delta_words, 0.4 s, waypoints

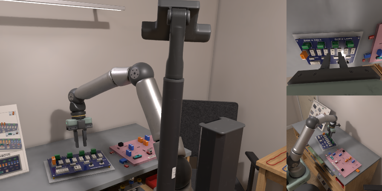R -264 539 1132, 13 96 -23, 87 0 49, 25. Base. Camera 625, 1 25 97, 100 -4 0

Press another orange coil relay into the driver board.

R right 114 away 90 ccw 4 close 4 B500500500
